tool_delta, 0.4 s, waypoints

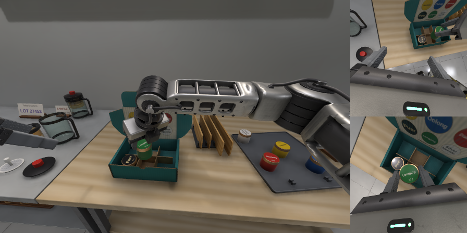R -103 278 327, -28 89 36, 79 1 61, 51. L -312 180 233, 29 77 57, 89 0 -46, 110. Base. Camera 416, 0 49 87, 100 0 0

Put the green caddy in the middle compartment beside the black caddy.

R482502538500500500497 L500500500 B500500500
